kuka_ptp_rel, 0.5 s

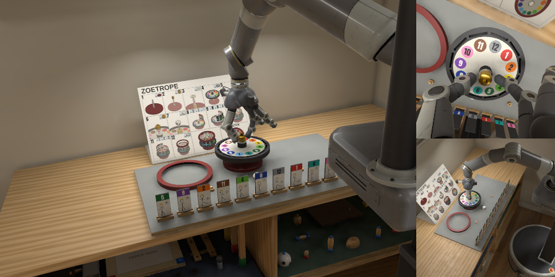R joints -41 55 -28 83 15 58 53, 648 240 885, 0 0 -100, 41 -91 0, 35, tips 0 -30 175, 30 119 162, 0 28 178, -30 123 158. Torso joints 811. Base. Camera -548 529 1414, 91 -13 -40, -17 -98 -7

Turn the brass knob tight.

PTP_REL {A1 8.92, A2 -2.32, A3 13.95, A4 -0.67, A5 -14.50, A6 -2.87, A7 -45.58}
SET_index({index_x 0.0, index_y -0.2, index_z -0.6})
SET_ring({ring_x 0.0, ring_y 1.2, ring_z -1.3})
